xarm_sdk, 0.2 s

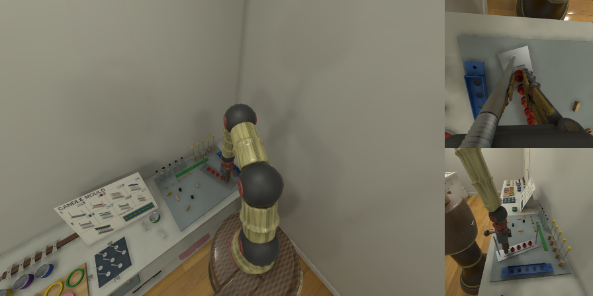R 455 -214 64, 0 0 -100, -9 100 0, 19. Base. Camera 41 141 1054, 52 -39 -76, -60 -80 0
arm.set_servo_cartesian([455.2, -214.2, 64.3, -179.9, -0.2, -174.9])
arm.set_gripper_position(120)
base.move(0.0, 0.0, 0.0)

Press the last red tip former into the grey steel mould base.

arm.set_servo_cartesian([454.6, -213.8, 55.7, -179.9, -0.2, -174.9])
arm.set_gripper_position(66)
base.move(-0.1, -0.1, 0.0)
